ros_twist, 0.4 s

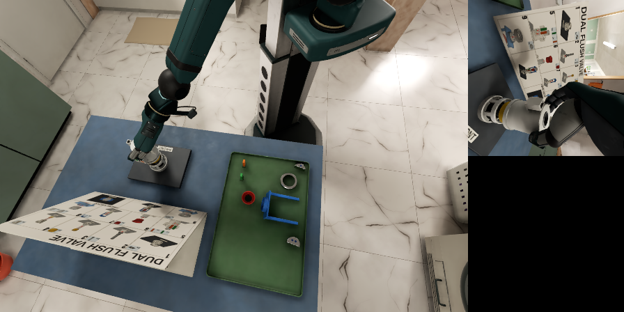R 164 -701 1016, -41 -51 -76, 77 -64 1, 52, tips 15 12 124, 21 80 125, 4 79 125. Base. Camera 562 -524 1582, -39 10 -91, 41 91 -7

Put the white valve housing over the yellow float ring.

twist: {linear: {x: 0.000, y: 0.002, z: -0.027}, angular: {x: 0.00, y: 0.00, z: 0.00}}
gripper: {position: 0.037}
thumb: {thumb_x: 0.000, thumb_y: 0.000, thumb_z: 0.000}
index: {index_x: 0.000, index_y: 0.000, index_z: 0.000}
middle: {middle_x: 0.000, middle_y: 0.000, middle_z: 0.000}
cmd_vel: {linear: {x: 0.000, y: 0.000}, angular: {z: 0.000}}
